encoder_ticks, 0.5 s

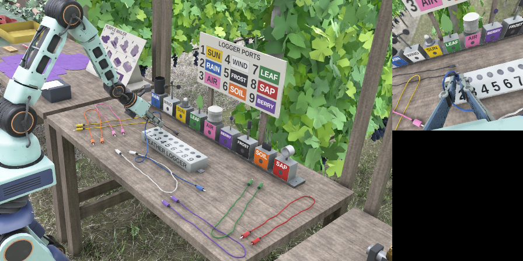R joints -6 29 0 125 15 -20 -10, 617 41 103, 71 -1 -70, -1 -100 1, 11. Torso joints 368. Base. Camera -387 -1300 922, 60 66 -45, 75 -66 5
1977,2383,2050,3465,2221,1824,1935,11,368,0,0,2048

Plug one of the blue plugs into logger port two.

1991,2416,2063,3461,2206,1798,1947,0,368,0,0,2048
